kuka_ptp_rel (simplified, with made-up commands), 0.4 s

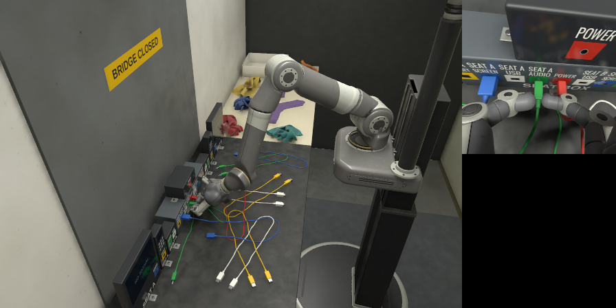R joints -23 54 7 110 56 -43 75, 684 231 48, 73 -3 -68, 2 -100 6, 7, tips 0 -17 157, 30 126 155, 0 14 159, -30 127 155. Torso joints 868. Camera 225 1206 1047, 24 -78 -58, -96 -27 -3

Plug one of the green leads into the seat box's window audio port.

PTP_REL {A1 0.10, A2 -0.24, A3 0.36, A4 1.27, A5 -0.94, A6 -1.10, A7 1.24}
GRIP(18.7)
SET_thumb({thumb_x 0.0, thumb_y -8.1, thumb_z 0.9})
SET_middle({middle_x 0.0, middle_y 8.4, middle_z 0.7})
